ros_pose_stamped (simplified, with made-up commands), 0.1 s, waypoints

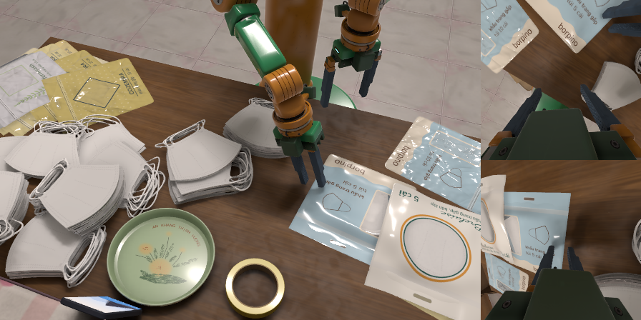R 355 -155 33, 27 23 -93, -71 -61 -36, 27. L 226 -28 103, 0 0 -100, 0 -100 0, 80. Camera 808 -473 755, -59 22 -78, 34 94 0
right_pose: {position: {x: 0.3549, y: -0.1549, z: 0.0326}, orientation: {x: -0.894, y: 0.410, z: -0.076, w: 0.166}}
right_gripper: {position: 0.0267}
left_pose: {position: {x: 0.2261, y: -0.0283, z: 0.1031}, orientation: {x: -1.000, y: 0.000, z: 0.001, w: 0.001}}
left_gripper: {position: 0.0800}

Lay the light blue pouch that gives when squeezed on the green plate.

right_pose: {position: {x: 0.3561, y: -0.1528, z: 0.0181}, orientation: {x: -0.895, y: 0.406, z: -0.074, w: 0.166}}
left_pose: {position: {x: 0.2261, y: -0.0283, z: 0.1028}, orientation: {x: -1.000, y: 0.000, z: 0.001, w: 0.001}}
